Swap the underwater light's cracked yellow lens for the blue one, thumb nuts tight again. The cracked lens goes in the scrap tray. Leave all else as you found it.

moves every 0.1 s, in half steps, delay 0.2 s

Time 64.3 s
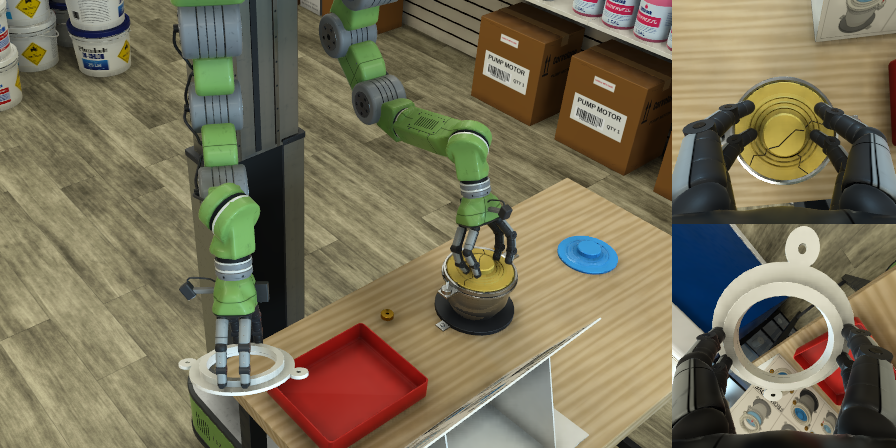C537 R464752488506594466506534594126t518428646i518571647m482572646r482427646e449729577 L581770574521592467416500446061t518539647i518461647m482461646r482539646e527723659

Ri502453504m502451504r502554503 Lt500497499i500505499m500504499r500495499
Ri502453504m502451504r502554503 Lt500488496i500520494m500521494r500478494
Ri502453504m502451504r502554503 Lt500475490i500537483m500541483r500458483
Rt499532505i502453504m502451504r502554503 Lt500465482i500547471m500554469r500445469
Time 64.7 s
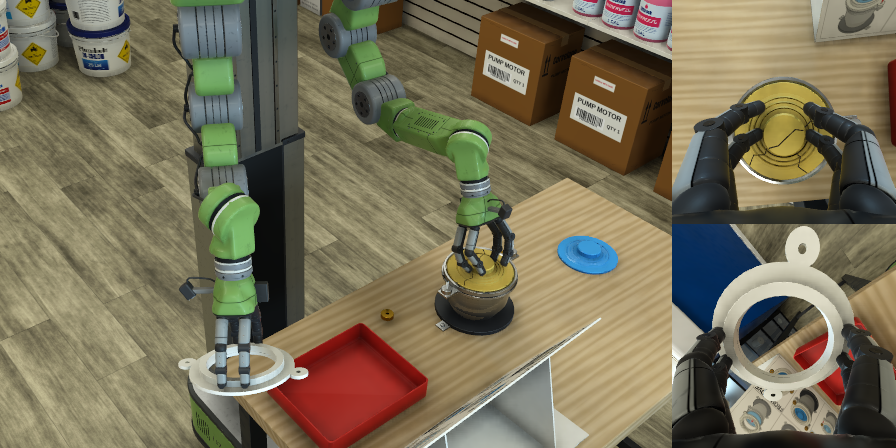C537 R464752488506594466506534594126t518428646i518571647m482572646r482427646e449729577 L581769574521592467416500446037t518527645i518475645m482468646r482533646e527723659

Ri502453504m502451504r502554503 Lt500477488i500531481m500552471r500447471
Ri502453504m502451504r502553503 Lt500516508i500476512m500506501r500493501
Ri502453504m502451504r502553503 L500498503t500517508i500475512m500507501r500492501
Ri502453504m502451504r502553503 L500488503m500508501r500490501
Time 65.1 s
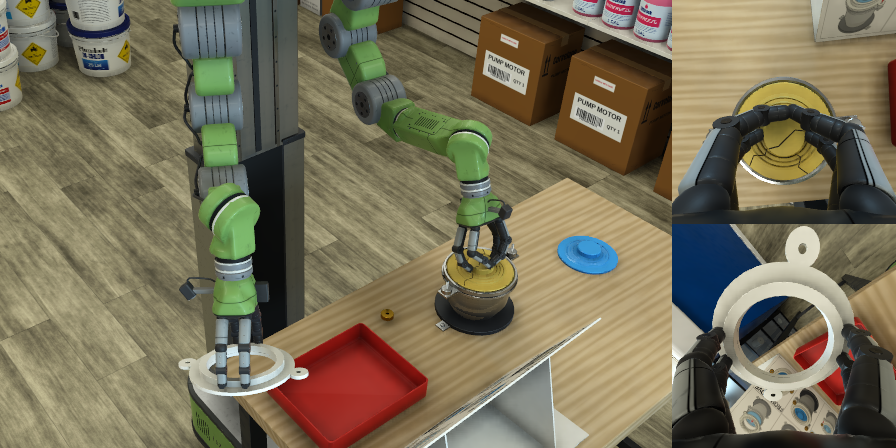C537 R464752488506594466506534594126t518428646i518571647m482572646r482427646e449729577 L581769574521592467416500446006t518515643i518493641m482469647r482533647e527723659

Ri502453504m502451504r502554503 L499474501m500510499r500487499
Ri502453504m502451504r502554503 L490452493500502500500m500512498r500486498
Ri502453504m502451504r502553503 L475442482500506500500m500514498r500485497
Ri502453504m502451504r502553503 L448456459500514500500t500499500m500515497r500484497
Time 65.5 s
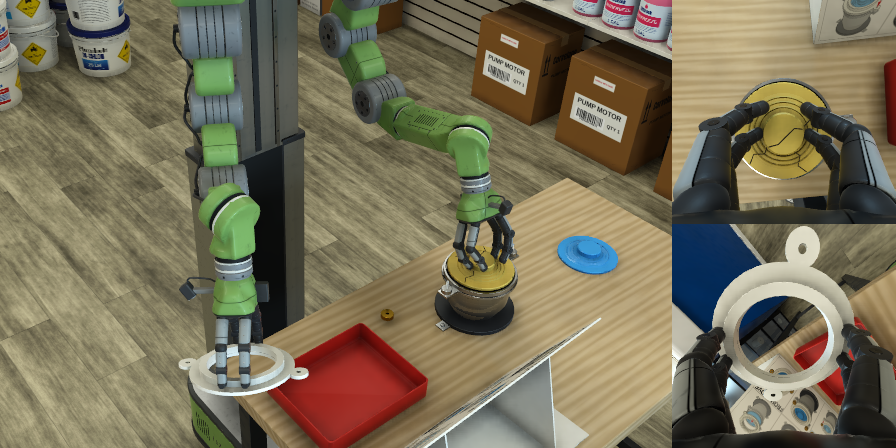C537 R464752488506594466506534594126t518428646i518571647m482572646r482427646e449729577 L580764573521592467415500447035t518525647i518475647m482468648r482532648e527721658

Ri502453504m502451504r502553503 L420476436501520501500m500517497r500483496
Ri502453504m502451504r502554503 L407490423501524501500m500518496r500482496
Ri502454504m502451504r502554503 L407496423501524501500m500519495r500481495
Ri502454504m502451504r502553503 L407498423500524503500m500521494r500480494
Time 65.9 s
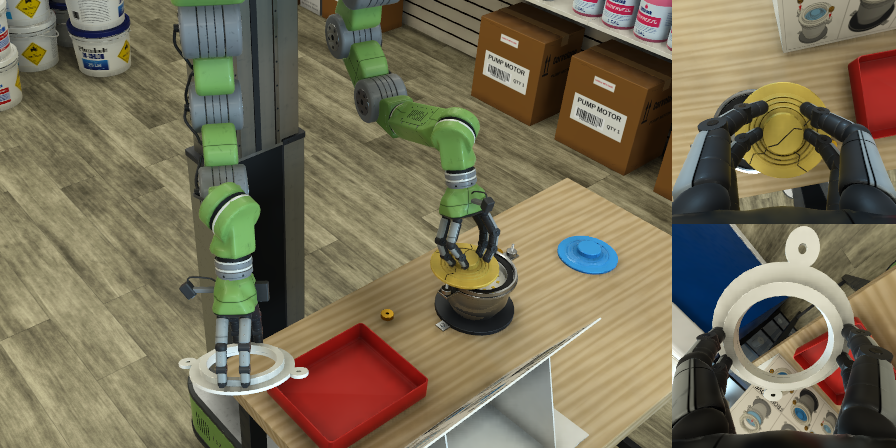C537 R464752488506594466506534594126t518428646i518571647m482572646r482427646e449729577 L565758560516592466409501459034t518525646i518475647m482468648r482532648e527719652

Ri502454504m502451504r502553503 L406498425499526501500m500522494r500479494
Ri502454504m502451504r502554503 L406498425499526501500m500523493r500477493
Ri502454504m502452504r502554503 L407498426499524501500m500524493r500476493
Ri502454504m502452504r502553503 L407496426496524502500m500525492r500475492
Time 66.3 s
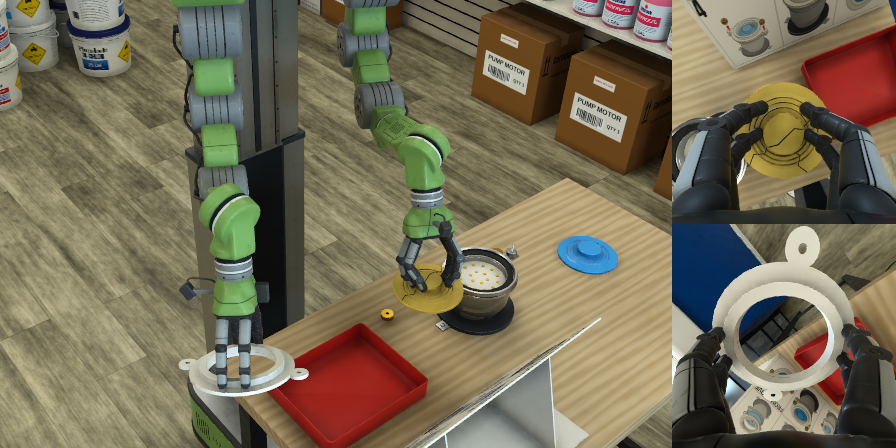C537 R464752488506594466506534594126t518428646i518571647m482572646r482427646e449729577 L544758542509593464403501477034t518525646i518475647m482468648r482532648e525716639

Ri502454504m502452504r502553503 L409498425496526502500m500526492r500474492
Ri502454504m502452504r502553503e501502499 L410508426496524502500m500527491r500473491e478472435
Ri502454504m502452504r502553503 L415522430496522502500m500528491r500472490
Ri502454504m502452504r502553503 L438556452497516500500m500529490r500471490
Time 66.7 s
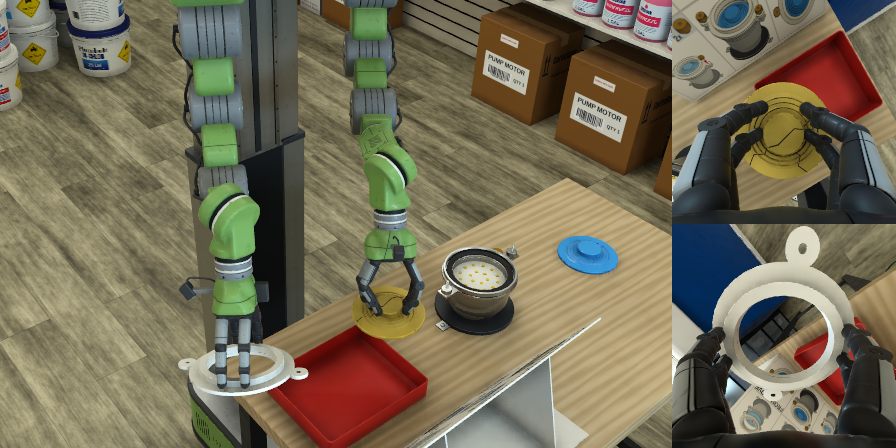C537 R464752488506594466506534594126t518428646i518571647m482572646r482427646e449729577 L521760523502593462400500497034t518525646i518475647m482469648r482532648e520712626

Ri502454504m502452504r502553503 L468586475497510500500m500530490r500470489
Rt499533505i502454504m502452504r502553503 L489582495m500531489r500469489
Ri502454504m502452504r502553503 L500556503m500532488r500468488
R502496504i502454504m502452504r502553503 L504530504m500533488r500467488
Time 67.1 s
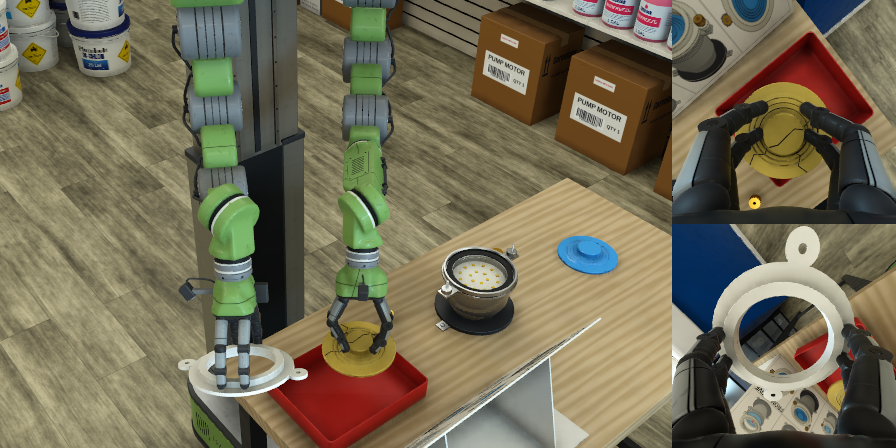C537 R464752488506594466506534594126t518428646i518571647m482572646r482428646e449729577 L514776517499592462400501503034t518525646i518475647m482469648r482531647e518713619

Ri502454504m502452504r502553503 L503510503m500534487r500466487
Ri502454504m502452504r502553503 L500500503m500535486r500465486
Ri502454504m502452504r502553503 Lm500536486r500464486
Ri502454504m502452504r502553503 Lm500537485r500463485
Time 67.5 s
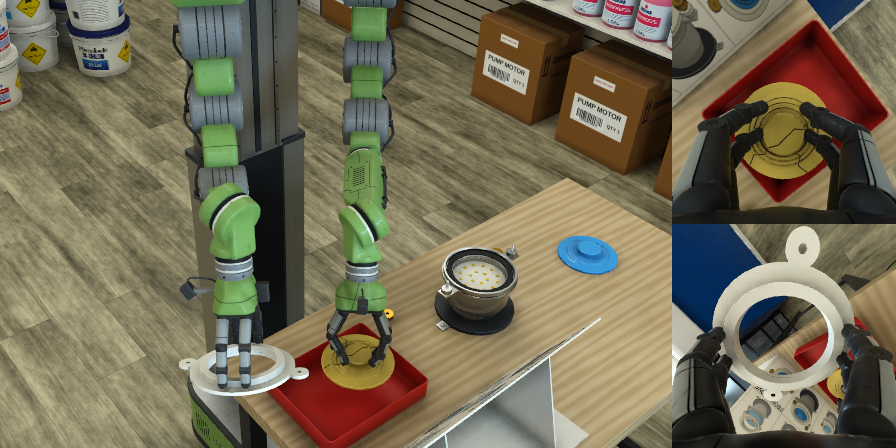C537 R464752488506594466506534594126t518428646i518571647m482572646r482428646e449729577 L514779517499592461400500503034t518525646i518475647m482469647r482531647e518714619

Ri502454504m502452504r502553503 Lr500462485
Ri502454504m502452504r502553503 L502500504m500538484r500461484
Rt498533505i502454504m502452504r502553503 L502516504m500539484r500460484
Ri502454504m502452504r502553503 L502536504m500540483r500460483
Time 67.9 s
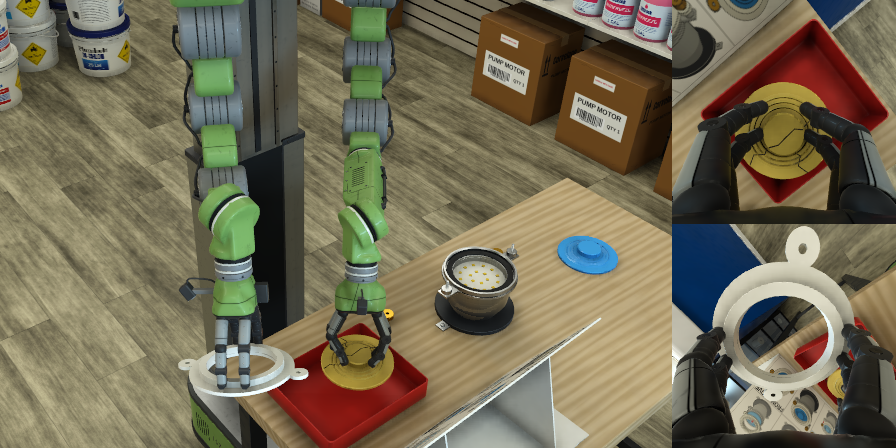C537 R464752488506594466506534594126t518428646i518571647m482572646r482428646e449729577 L514779517499592461400500503034t518525646i518475647m482469647r482531647e518714619

Ri502454504m502452504r502553503 L502550504r500459483
Ri502454504m502452504r502553503 L500556503m500541483r500458483
Ri502454504m502452504r502553503 L500544503m500542482r500458482
Ri502454504m502452504r502553503 L500526506
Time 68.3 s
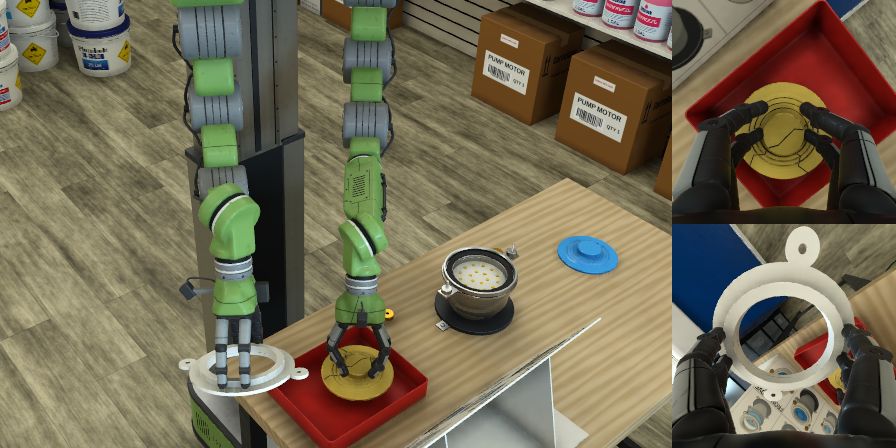C537 R464752488506594466506534594126t518428646i518571647m482572646r482428646e449729577 L514790517499592461400500503034t518525646i518475647m482469647r482531647e518716618

Ri502454504m502452504r502553503 L500510506
Ri502455504m502452504r502553503
Ri502455504m502452504r502553503
Ri502455504m502452504r502553503
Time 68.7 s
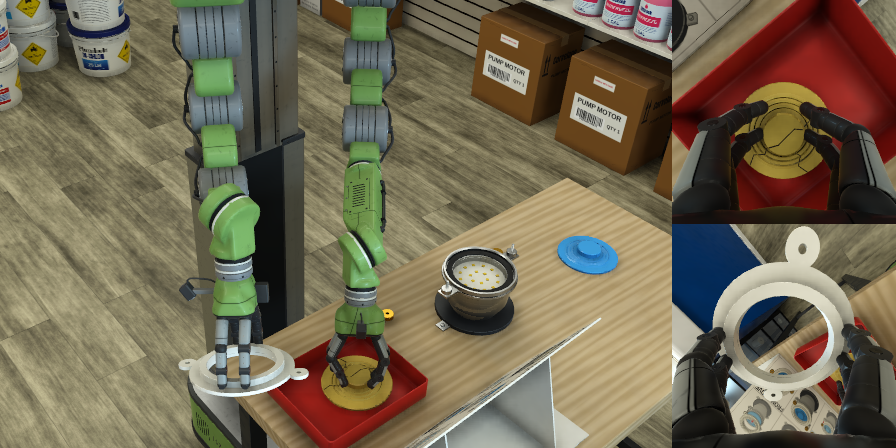C537 R464752488506594466506534594126t518428646i518571647m482572646r482428646e449729577 L514794518499592461400500503034t518525646i518475647m482469647r482531647e518717617

Ri502455504m502452504r502553503 Lt500504500i500497500m500539484r500461484
Ri502455504m502452504r502553503 Lt500509500i500491500m500534486r500466486
Ri502455504m502452504r502553503 Lt500514500i500486500m500528489r500472489
Ri502455504m502452504r502553503 Lt500517500i500483500m500521492r500479492
Rt499534505i502455504m502452504r502553503 Lt500518500i500482500m500513495r500486495
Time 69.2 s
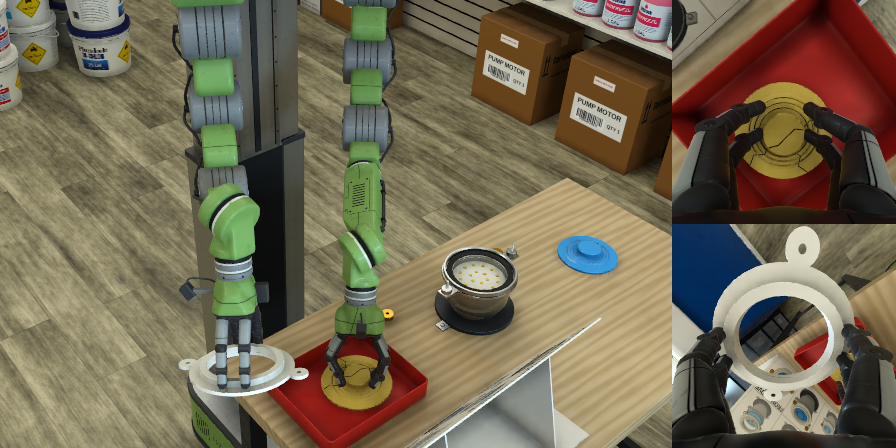C537 R464752488506594466506534594126t518428646i518571647m482572646r482428646e449729577 L514794518499592461400500503050t518533647i518467647m482469647r482532647e518717617

Ri502455504m502452504r502553503 Lt500513500i500486500m500508497r500491497
Ri502455504m502452504r502553503 Lm500505498r500494498
Ri502455504m502452504r502553503 Lm500502499r500498499
Ri502455504m502452504r502553503 Lm500498500r500502500
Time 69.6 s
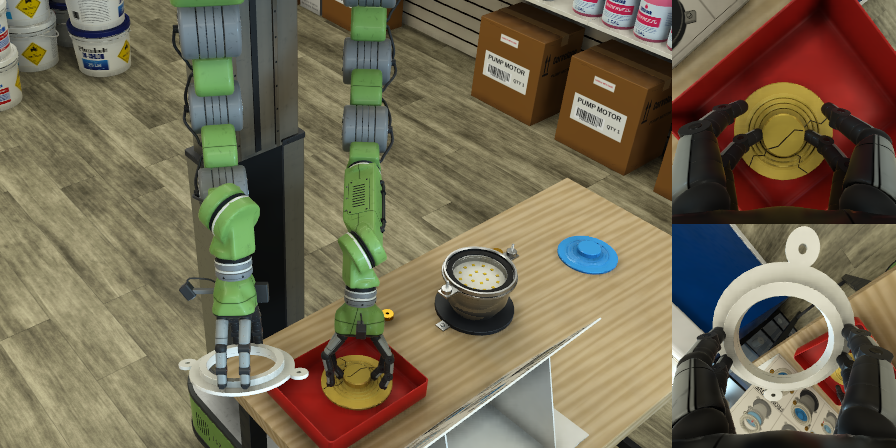C537 R464752488506594466506534594126t518428647i518571647m482572646r482428646e449729577 L514794518499592461400500503087t518551647i518448647m482467645r482533645e518717617

Ri502455504m502452504r502553503 Lm500495501r500505501
Ri502455504m502452504r502553503 Lm500492501r500508501
Ri502455504m502452504r502553503 Lm500487501r500513501
Ri502455504m502452504r502553503 Lm500487500r500514500
Ri502455504m502452504r502553503 Lm500489500r500511500
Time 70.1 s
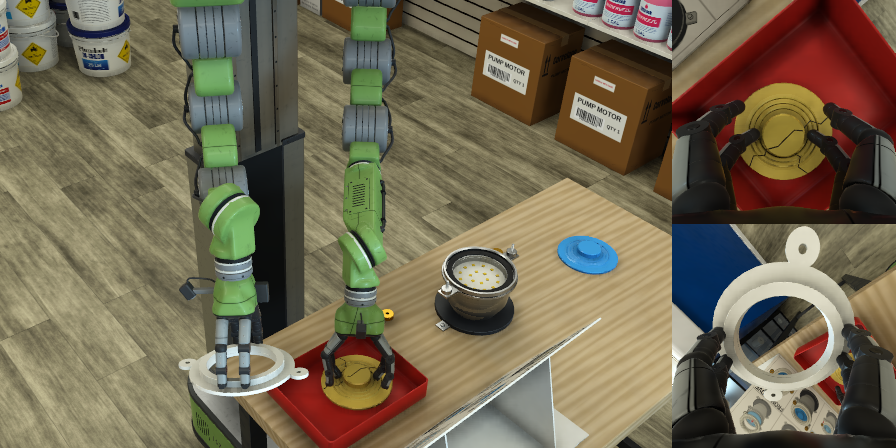C537 R464752488506594466506534594126t518428647i518571647m482572646r482428646e449729577 L514794518499592461400500503087t518551647i518448647m482459646r482541647e518717617

Ri502455504m502452504r502553503
Ri502455504m502452504r502553503
Ri502455504m502452504r502553503
Ri502455504m502452504r502553503
Ri502455504m502452504r502553503 L500496503
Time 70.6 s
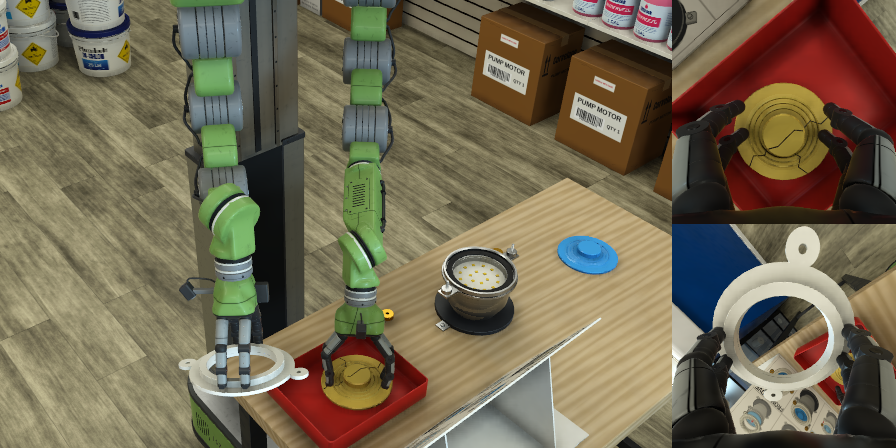C537 R464752488506594466506534594126t518428647i518571647m482572646r482428646e449729577 L514794518499592461400500503087t518551647i518448647m482448647r482551647e518717617

Ri502455504m502452504r502553503 L500478503
Ri502455504m502452504r502553503 L500454503
Ri502455504m502452504r502553503 L500424503
Ri502455504m502452504r502553503 L503398506
Ri502455504m502452504r502553503 L515384514501496501500
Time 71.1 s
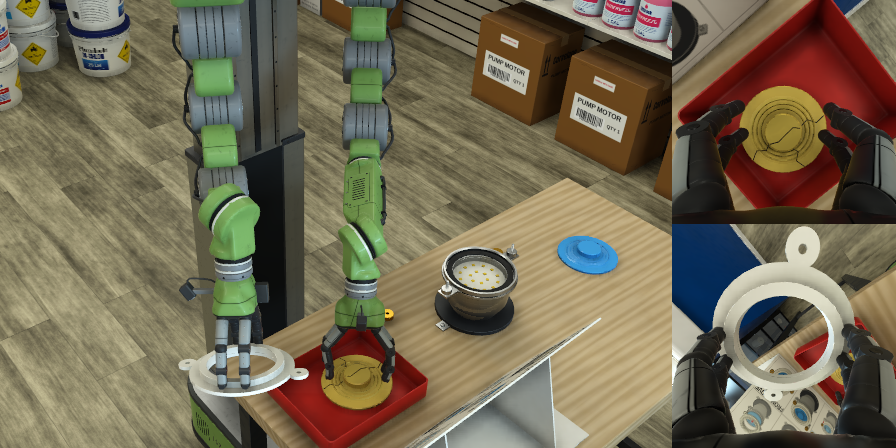C537 R464752488506594466506534594126t518428647i518571647m482572646r482428646e449729577 L514784518499592461400500503087t518551647i518448647m482448647r482551647e518716619

Ri502455504m502452504r502553503 L532386525503492500500
Ri502455504m502452504r502553503 L558410544504486501500
Ri502455504m502452504r502553503 L582442561506480503500
Ri502455504m502452504r502553503 L598472574507476501500
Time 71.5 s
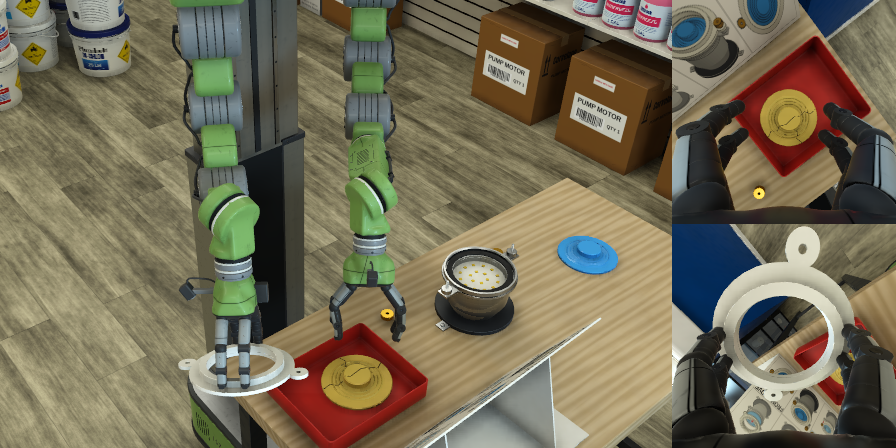C537 R464752488506594466506534594126t518428647i518571647m482572646r482428646e449729577 L521761523501592461400499497087t518552647i518448647m482448647r482551647e520712624

Ri502456504m502452504r502553503 L601492577506474500500
Rt498535505i502456504m502452504r502553503 L603500578506472500500
Ri502456504m502452504r502553503 L603500578506472500500
Ri502455504m502452504r502553503 L603500578506472500500
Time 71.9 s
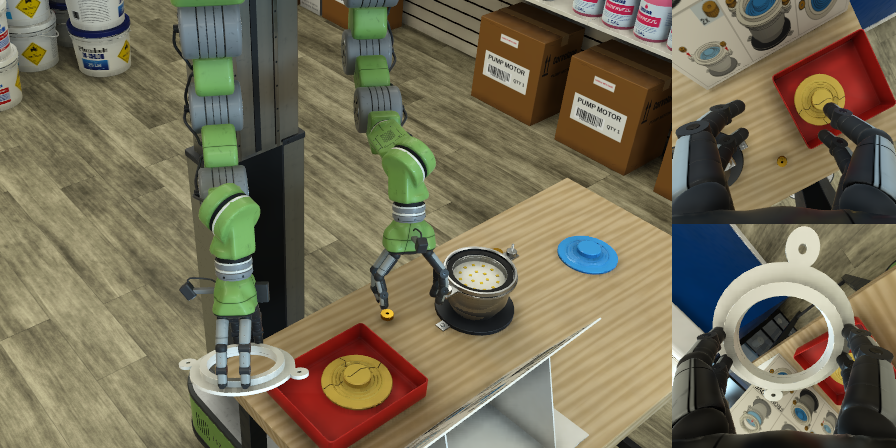C537 R464752488506594466506534594126t518428647i518572647m482572646r482428647e449729577 L543758539506593465402498478087t518552647i518448647m482448647r482551647e526715636

Ri502455504m502452504r502553503 L604500576506472500500
Ri502455504m502452504r502553503 L604500576504474498500
Ri502455504m502452504r502553503 L604502579504474498500
Ri502455504m502452504r502553503 L604500579504472498500
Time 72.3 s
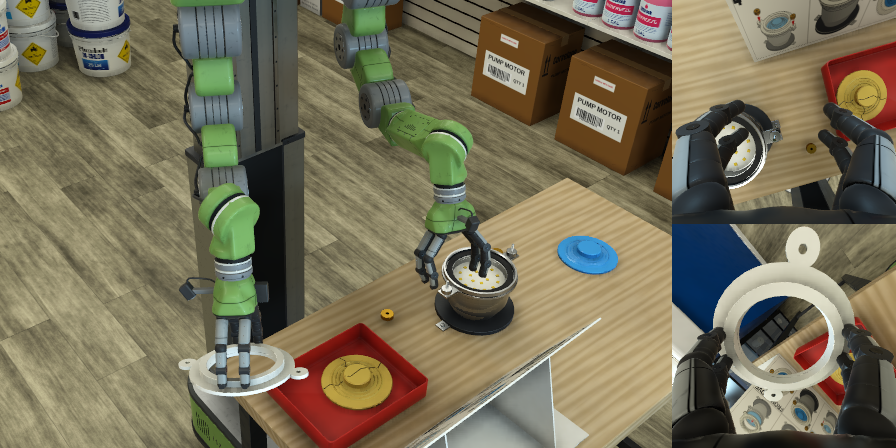C537 R464752488506594466506534594126t518428647i518572647m482572646r482428647e449729577 L566758555513594469409499459087t518552647i518448647m482448647r482551647e530717645

Ri502455504m502452504r502553503 L603500578501472499500
Ri502455504m502452504r502553503 L603500578501472499500
Ri502455504m502452504r502552503 L603500578503472497500
Ri502455504m502452504r502552503 L604500579501472496500
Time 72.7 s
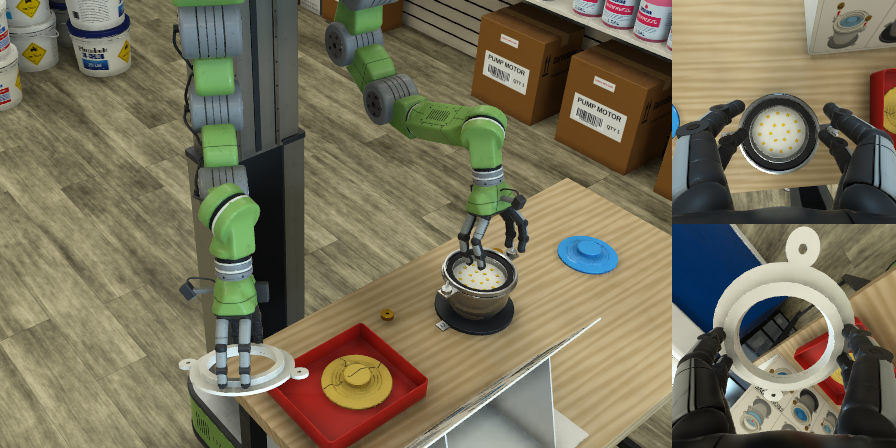C537 R464752488506594466506534594126t518428647i518572647m482572646r482428647e449729577 L588758572519594473419499441087t518552647i518448647m482448647r482551647e534717651

Rt499535505i502455504m502452504r502552503 L604502579500474497500
Ri502456504m502452504r502552503 L603500578500474497500
Ri502456504m502452504r502552503 L601500577500472494500
Ri502455504m502452504r502552503 L601500577500472494500
